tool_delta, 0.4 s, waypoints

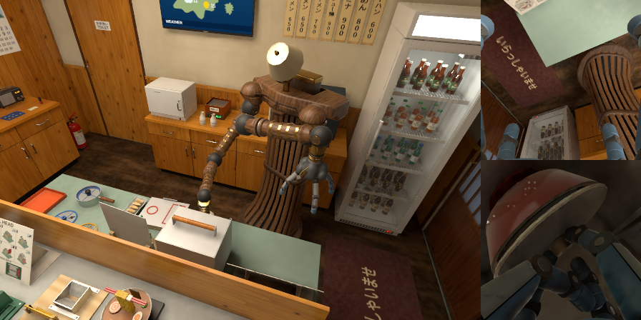R -153 1206 822, 6 56 -82, -4 -82 -56, 0, tips 0 36 123, 23 -3 185, 0 33 179, -21 1 185. L 318 777 825, 0 100 1, -100 0 -5, 195, tips 0 110 179, 110 0 179, 0 -110 179, -110 0 179. Base. Camera 1319, 2 60 80, 100 -3 0

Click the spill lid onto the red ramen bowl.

R502507496500500499500t500499499i491504496m500500500r510502496 L500499500 B500500500
